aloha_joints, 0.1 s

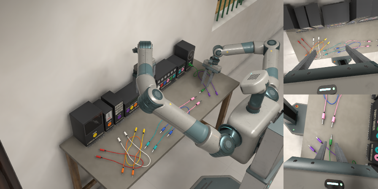R joints 113 68 -122 109 -69 66 124, 534 -362 65, 1 34 -94, 100 -2 0, 35. L joints 130 30 -110 81 -57 97 -133, 626 199 356, 0 0 -100, 0 -100 0, 128. Torso joints 627. Base. Camera -281 1228 1580, 48 -54 -69, -73 -68 2
[2.261, 0.520, -1.922, 1.417, -0.996, 1.687, -2.317, 1.00, 1.975, 1.186, -2.127, 1.903, -1.198, 1.144, 2.163, 0.27, 0.627, 0.000, 0.000, 0.000]

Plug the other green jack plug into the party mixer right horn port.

[2.261, 0.520, -1.921, 1.417, -0.996, 1.687, -2.317, 1.00, 1.967, 1.185, -2.128, 1.905, -1.203, 1.134, 2.169, 0.27, 0.627, 0.000, 0.000, 0.000]
